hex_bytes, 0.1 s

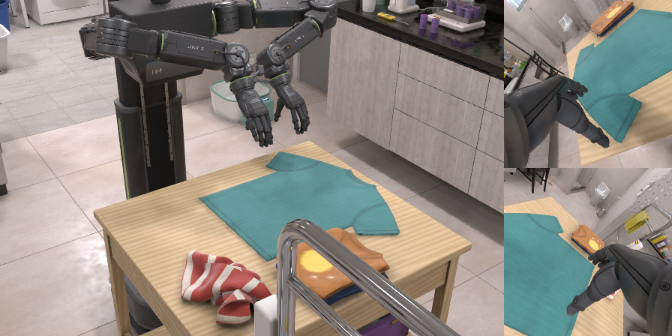R 12 749 1469, 0 100 0, 54 0 -84, 81, tips 13 -10 103, 18 89 104, 3 90 105, -11 90 102, -24 88 86. L 100 838 1702, -4 100 -1, -65 -2 76, 81, tips 13 10 103, 18 -89 104, 3 -90 105, -11 -90 102, -24 -88 86. Base. Camera 1776, 0 50 87, 100 1 0

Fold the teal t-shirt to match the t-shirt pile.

8008008008008008000008008008008008008008008008008008008008008008007D97FD80B80B7FD7EB000800800800800800800800800800800800800800800800800800800
